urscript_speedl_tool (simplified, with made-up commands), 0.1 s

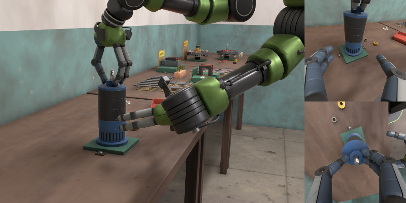R -107 164 978, 4 100 -2, 85 -5 -52, 29, tips 0 -23 146, 12 23 146, -12 22 147. L -19 251 893, -63 34 70, 75 0 67, 105, tips 0 62 146, 12 -60 147, -12 -60 147. Base. Camera 357, 1 23 97, 100 -2 0

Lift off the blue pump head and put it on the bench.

right: speedl(in_tool([0.000, 0.000, 0.000, 0.00, 0.00, 0.00]), a=5)
right: rq_move(237)
right: set_thumb([0.000, 0.016, -0.004])
right: set_index([0.000, -0.009, -0.004])
right: set_middle([0.000, 0.000, 0.000])
left: speedl(in_tool([0.000, 0.000, 0.000, 0.00, 0.00, 0.00]), a=5)
left: rq_move(43)
left: set_thumb([0.000, 0.000, 0.000])
left: set_index([0.000, 0.000, 0.000])
left: set_middle([0.000, 0.000, 0.000])
set_base([0.000, 0.000, 0.00])
